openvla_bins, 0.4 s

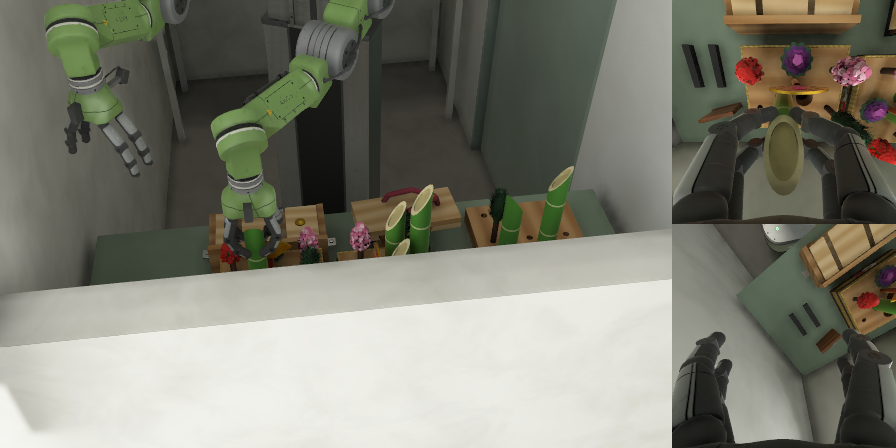R -418 -130 1408, 3 71 70, 88 31 -36, 126, tips 18 -74 147, 18 74 147, -18 74 147, -18 -74 147. L -147 37 1395, 3 71 71, 100 -7 4, 11, tips 18 13 146, 18 -14 146, -18 -14 146, -18 13 146. Base. Camera 1188, -3 -71 -70

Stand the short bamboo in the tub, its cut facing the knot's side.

128 128 128 128 128 128 255 128 128 128 128 128 128 128 128 128 128 128 128 128 130 129 128 128 128 0 128 128 128 129 128 127 129 129 127 129 129 127 128 128 128
